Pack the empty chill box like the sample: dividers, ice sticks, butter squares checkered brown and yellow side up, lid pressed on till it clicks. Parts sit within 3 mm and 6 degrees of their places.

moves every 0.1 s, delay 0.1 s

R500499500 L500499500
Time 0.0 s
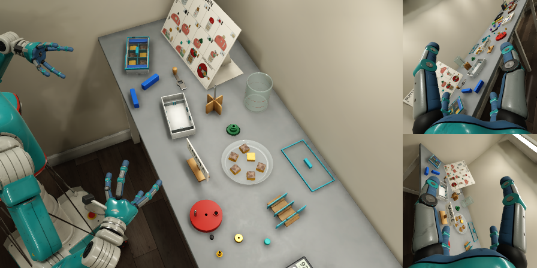C556 R452734370525507597596484476126t500427623i572500623m500572623r428500623e392785326 L371754499592508462463491407126t500573623i573500623m500427623r427500623e273802507

R500496500 L500496500e493493510
R500489500e504493505 L500488500e484478526
R499481500e506487508 L499481500e480466532
R499478500e505483507 L499478500e483462528
R500480499e503483506 L500479499e486464523
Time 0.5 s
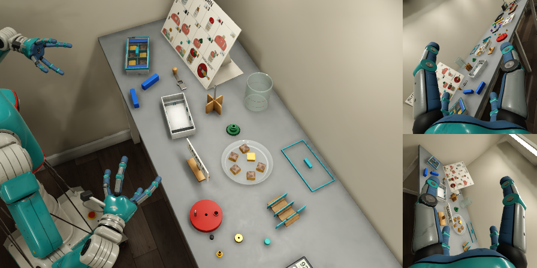C556 R452729370525507597596484476126t500427623i572500623m500572623r428500623e394782328 L371749500592508463463491407126t500573623i573500623m500427623r427500623e268794516

R500486499e503488505 L500485499e488471519
Re502496504 Le491483514
hold
hold
L500498499
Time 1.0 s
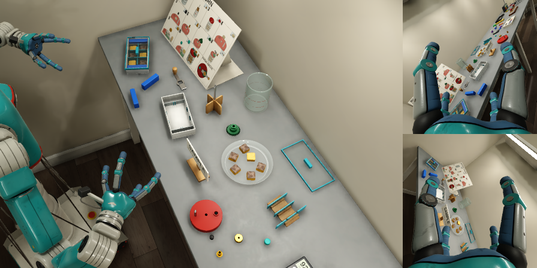C556 R452724370525507597596484476126t500427623i572500623m500572623r428500623e396777330 L371744499592508463463490407126t500573623i573500623m500427623r427500623e263781525

hold
hold
Li505500498r495500498
Li512500494r488500494
Li516500491r484500491
Li513500492r487500492
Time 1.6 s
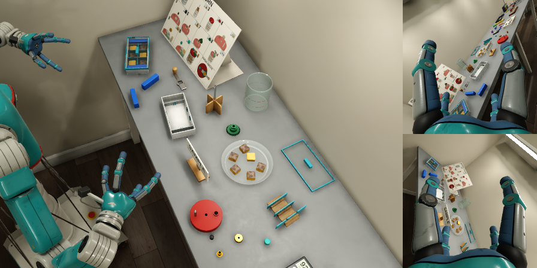C556 R452724370525507597596484476126t500427623i572500623m500572623r428500623e396777330 L371744499592508463463491407126t500573623i580500620m500427623r420500620e263781525

Li511500492r489500492
Li510500492r490500492
Li507500494r493500494
hold
Ri501500500r499500500
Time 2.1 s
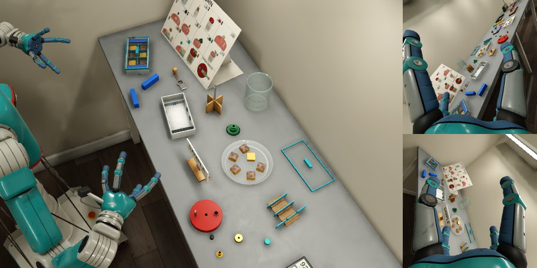C556 R452724370525507597596484476126t500427623i572500623m500572623r428500623e396777330 L371744499592508463463491407126t500573623i595500609m500427623r405500609e263781525

Ri506500498r494500498
Ri512500494r488500494
Ri518500489r482500489
Ri516500489r484500489
Ri513500491r487500491
Ri508500494r492500494
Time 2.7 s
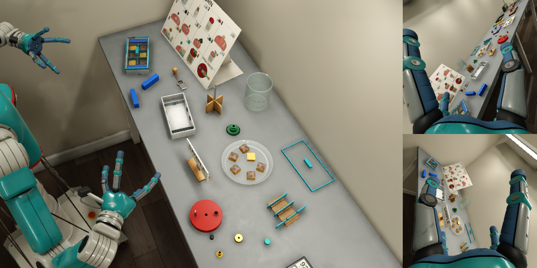C556 R452724370525507597596484476126t500427623i589500615m500572623r411500615e396777330 L371744499592508463463491407126t500573623i596500608m500427623r404500608e263781525

hold
hold
hold
Le507510487
Le513519474
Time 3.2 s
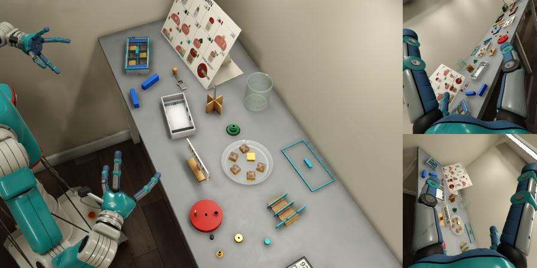C556 R452724370525507597596484476126t500427623i596500609m500572623r404500609e396777330 L371744499592508463463491407126t500573623i596500608m500427623r404500608e264783523

Le516520469
Le518518467
Le519516467
L499500500e520514468
Le522512468
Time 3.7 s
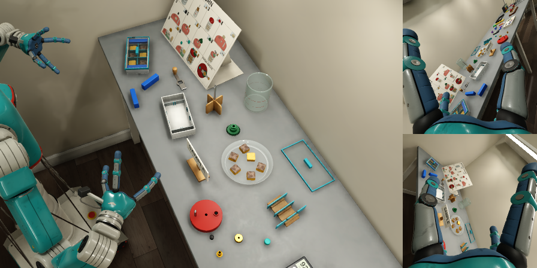C556 R452724370525507597596484476126t500427623i596500609m500572623r404500609e396776330 L371744499592508462463491407126t500573623i596500608m500427623r404500608e272791509

Le523509467
L500499500e518505475
Le508501489
hold
hold
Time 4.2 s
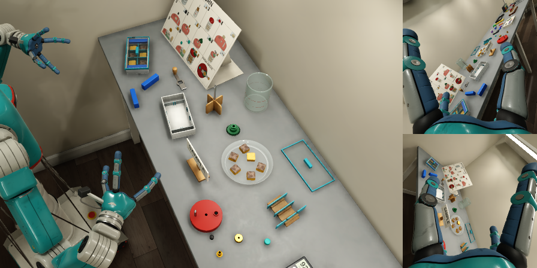C556 R452724370525507597596484476126t500427623i596500609m500572623r404500609e396777330 L371744499592508462463491407126t500573623i596500608m500427623r404500608e281795495

hold
L500497500501500501500
L502490499504498505500
L505481498508497510500
L508473498510496512500
L510469498510495512500e548470542
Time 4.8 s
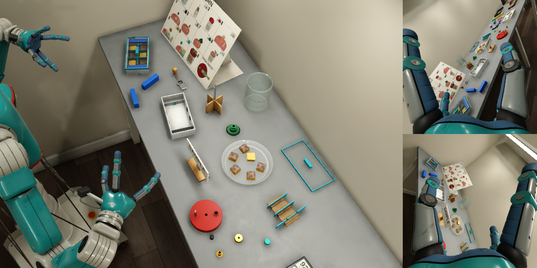C556 R452724370525507597596484476126t500427623i596500609m500572623r404500609e396777330 L372739499592520467467495406126t500573623i596500608m500427623r404500608e291789508

L512468497510495511500e552462538
L513468496510496511500e546452543
L515469496510496512500e538441548
L517471497511495512500e532436544
L516479497511495511500e524440533
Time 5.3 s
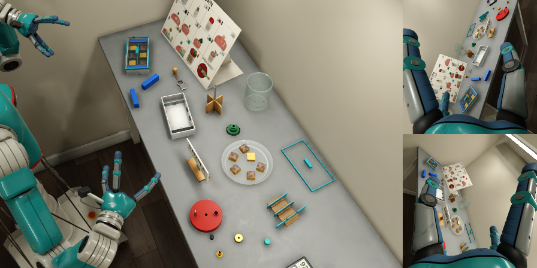C556 R452724370525507597596484476126t500427623i596500609m500572623r404500609e396777330 L379725498588543480475506403126t500573623i596500608m500427623r404500608e312768527

L513487496510496510500e517450522
L507493497506498506500e509472511
L502497499
hold
hold
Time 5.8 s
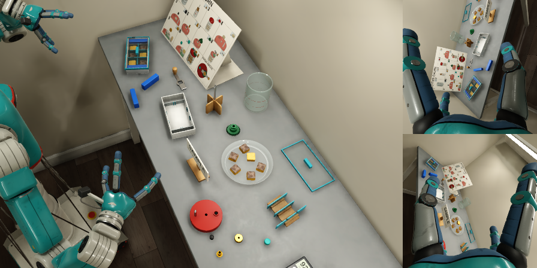C556 R452724370525507597596484476126t500427623i596500609m500572623r404500609e396777330 L385719498582557492480516403126t500573623i596500608m500427623r404500608e319747538

L499498499500500500500
hold
B500500498
L500499500 B500500491
B499500479
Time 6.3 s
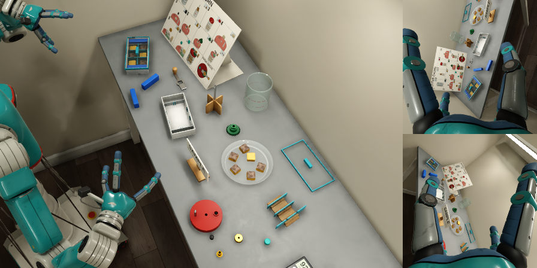C556 R452724370525507597596484476126t500427623i596500609m500572623r404500609e395777330 L385719498582557492479516403126t500573623i596500608m500427623r404500608e320747538

R499499498 B499500467
B499499458
L500499499 B499498451
R501499500 B499497442
R499499499 L500499499 B498497434
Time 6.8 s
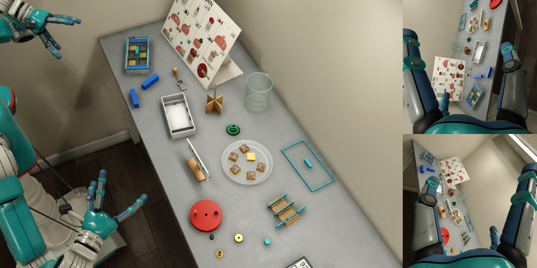C556 R443724355536507593592484465126t500427623i596500609m500572623r404500609e383777322 L392719490580557483468516407126t500573623i596500608m500427623r404500608e332747537

B498495429
B498493424
L502499499 B499492420
R500499500 B498491418
B498489420
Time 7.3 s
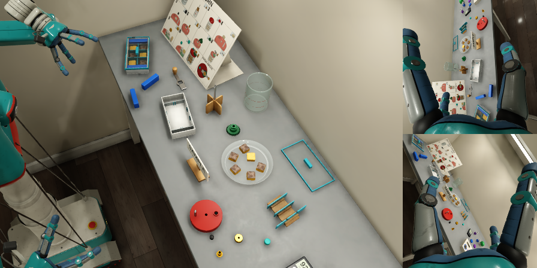C556 R419724325559507580580484442126t500427623i596500609m500572623r404500609e352777309 L405719469573557462445516418126t500573623i596500608m500427623r404500608e360747530

B498486422
B498485424
B497483429
B498481433
B499480437
